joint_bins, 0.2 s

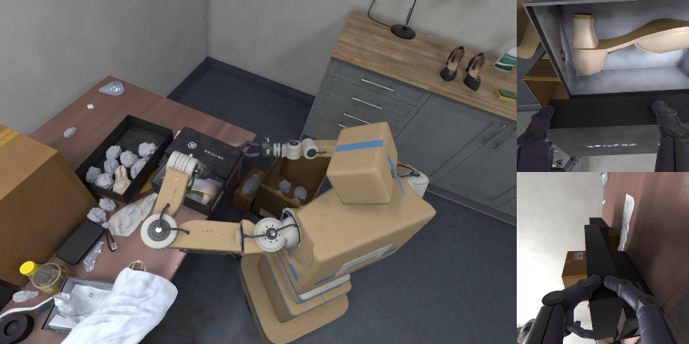R joints 75 6 -90 79 0 -9 -108, 513 180 156, 41 90 -17, -11 -13 -98, 2, tips 0 -10 146, 0 9 146. L joints 111 75 -90 114 -70 11 -2, 436 357 153, 38 -35 -86, 71 71 2, 126, tips 0 74 146, 0 -74 147. Torso joints 295. Camera -174 505 1082, 49 -31 -81, -38 -92 13

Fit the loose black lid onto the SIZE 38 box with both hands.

125 115 125 131 132 112 122 11 128 128 128 128 128 129 125 159 130 138 134 135 109 255 128 128 128 128 128 128 128
